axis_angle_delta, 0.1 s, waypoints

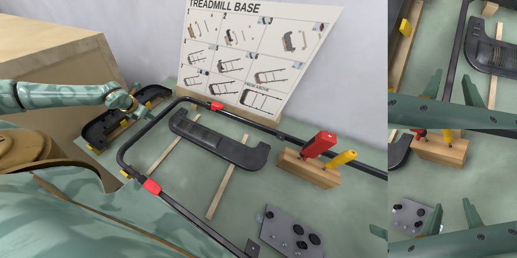R 405 -354 153, 43 24 -87, 51 -86 1, 40. L 414 463 112, 49 0 -87, -1 -100 0, 40. Base. Head 32 50. Camera 145 41 554, 54 34 -77, 53 -85 0

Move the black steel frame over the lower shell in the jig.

right position: 0.0 0.0 0.0
left position: 0.0 0.0 0.0; rotation: -0.54 -0.75 -0.37 0.2
base: 0.0 0.0 0.0
head: -0.9 0.5
